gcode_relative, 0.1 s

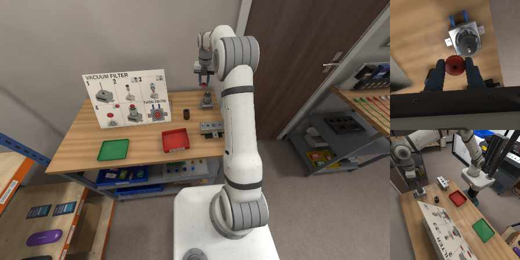R 705 28 179, 0 0 -100, -24 -97 0, 31. Camera -2 143 657, 61 -5 -79, -9 -100 0

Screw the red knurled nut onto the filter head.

G91 G1 X-1.2 Y-7.5 Z-8.3 A0.2 B-0.1 C0.1 S20.9
